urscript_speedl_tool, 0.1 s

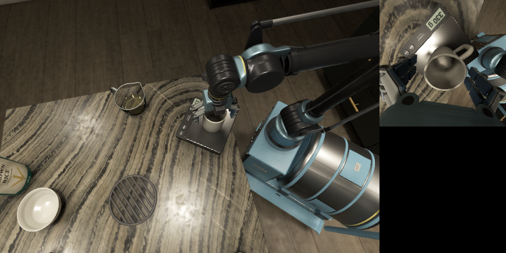R 71 694 318, 0 100 0, 98 0 18, 120. Camera 811, -2 93 37, 100 2 0

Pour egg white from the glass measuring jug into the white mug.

speedl(in_tool([0.011, -0.017, -0.185, 0.08, 0.08, -0.09]), a=5)
rq_move(0)
